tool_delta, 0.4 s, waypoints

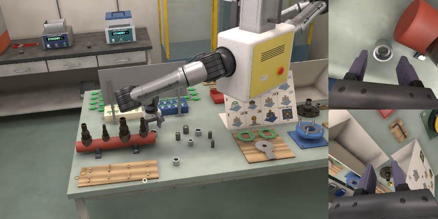R 514 707 1839, 0 100 0, 35 0 94, 34. L -120 979 1520, 0 100 0, -92 0 -39, 61. Base. Camera 1045, -3 50 87, 100 6 0

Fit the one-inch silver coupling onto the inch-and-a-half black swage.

R500500500500500500500 L499500548500500500500 B500500500
